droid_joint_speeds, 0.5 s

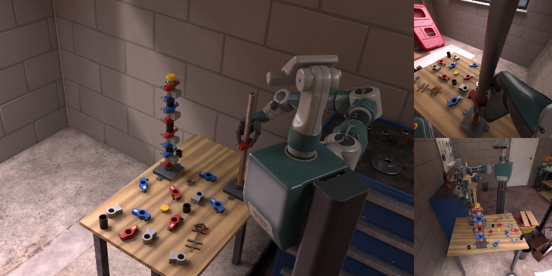R joints 93 62 -115 84 142 -45 -35, 546 -229 247, -27 39 -88, 80 60 1, 18, tips 16 23 124, 17 66 125, 7 45 63, -10 42 56, -22 41 51. Torso joints 749. Base. Camera -582 697 1248, 69 -46 -57, -51 -86 6

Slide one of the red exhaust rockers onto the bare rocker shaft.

[-0.82, -0.28, 0.53, -0.54, 0.01, -0.10, -0.53, 0.97, 0.000, 0.000, 0.000, 0.000, 0.000, 0.000, 0.000, 0.000, 0.000, 0.000, 0.000, 0.000, 0.000, 0.000, 0.000, 0.000, 0.000, 0.000, 0.000]
